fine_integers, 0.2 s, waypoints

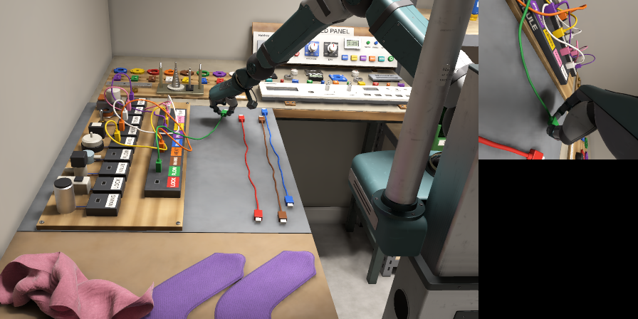R 599 446 31, 48 -14 -87, 27 96 0, 5, tips 15 33 124, 16 62 125, 7 44 66. Base. Camera -709 524 608, 87 -9 -49, -7 -100 6
59855,44556,3070,3629,25977,-969,511,1501,3276,12387,1562,6163,12499,674,4413,6552,0,0,0

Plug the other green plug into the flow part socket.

59451,45792,6707,3343,26008,-887,0,1574,3857,12224,1568,5579,12402,667,4410,6532,3,0,1
